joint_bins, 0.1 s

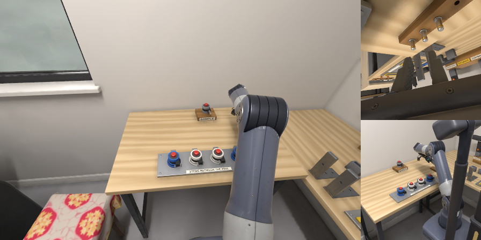R joints 17 48 56 -41 92 -68, 516 -294 101, -40 -57 -72, 82 -57 0, 27. Torso joints 366. Base. Camera 27 145 584, 78 -7 -62, -9 -100 0

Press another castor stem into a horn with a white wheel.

125 133 130 112 123 128 62 128 128 128 128
